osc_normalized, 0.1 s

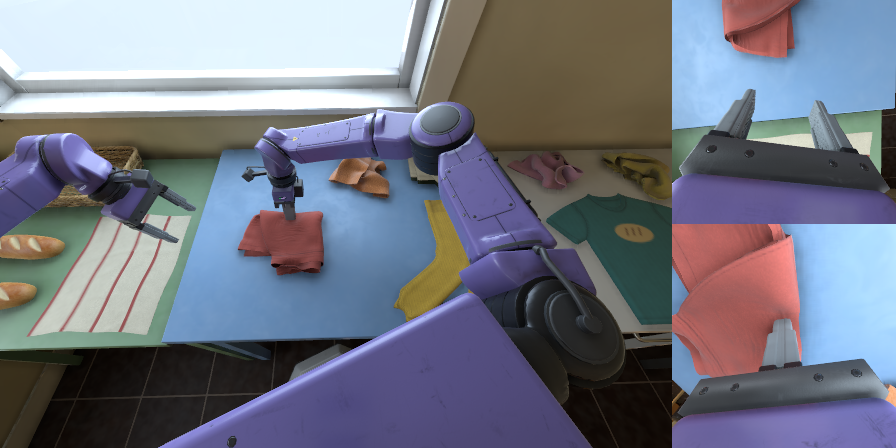R 533 -74 851, -16 6 -99, 92 -35 -17, 0. L 536 170 962, -15 -39 -91, -77 62 -14, 70. Base. Head -24 57. Camera 113 -28 1433, 49 -22 -84, -41 -91 0

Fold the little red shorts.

[-0.007, 0.003, 0.000, 0.000, 0.000, 0.000, 0.95, 0.000, 0.000, 0.000, 0.000, 0.000, 0.000, -0.50, 0.000, 0.000, 0.000, 0.000, 0.000]
